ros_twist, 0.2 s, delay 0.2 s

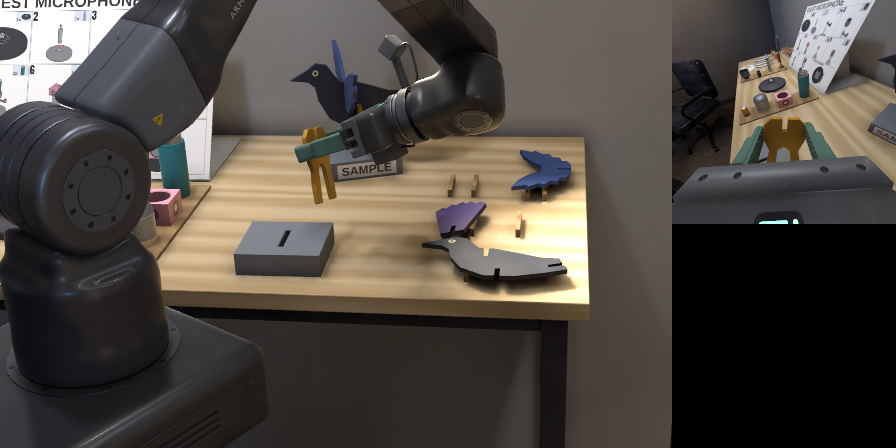R 519 119 136, -29 89 -37, 96 27 -10, 57. Base. Camera -458 -811 633, 67 62 -41, 66 -75 -6

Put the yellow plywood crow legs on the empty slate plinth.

twist: {linear: {x: -0.111, y: 0.005, z: -0.030}, angular: {x: 0.49, y: -0.22, z: 0.42}}
gripper: {position: 0.044}
cmd_vel: {linear: {x: 0.000, y: 0.000}, angular: {z: 0.00}}
